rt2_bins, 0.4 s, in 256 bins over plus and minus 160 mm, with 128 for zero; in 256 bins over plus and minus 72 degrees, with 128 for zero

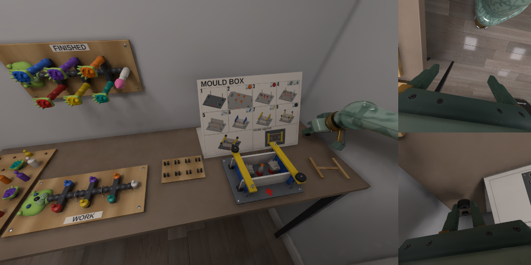R 526 -600 50, 53 -14 -84, 17 98 -5, 25. L 252 436 35, 1 -1 -100, -99 13 -1, 110. Base. Head -14 43. Camera 187 -21 484, 71 -18 -68, -25 -97 0

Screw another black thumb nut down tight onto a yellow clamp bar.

0 84 186 157 129 144 170 255 128 128 128 128 128 128 0 128 128 128 128 128
